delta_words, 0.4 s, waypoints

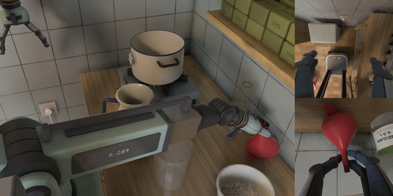R 378 640 641, 75 58 33, -41 0 91, 2, tips 0 -10 144, 12 15 146, -12 3 144. L -441 479 891, 0 100 0, 96 0 29, 126, tips 0 75 145, 12 -74 147, -12 -74 147. Camera 1581, 0 63 78, 100 0 0

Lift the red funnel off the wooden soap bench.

R left 23 up 57 near 10 tipaway 0 close 2t500507497i500490496m500498500 L right 0 tipaway 0
